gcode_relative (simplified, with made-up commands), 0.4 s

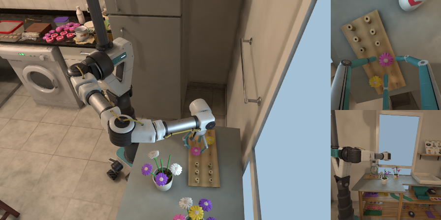R 543 37 94, 0 0 -100, -96 28 0, 65, tips 0 -39 200, 34 19 200, -34 20 199. Base. Camera 907 -568 1127, -47 50 -73, 76 65 -5

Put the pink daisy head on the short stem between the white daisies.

G91 G1 X-0.5 Y-0.3 Z-32.3 A0.0 B0.0 C0.0 S65.9
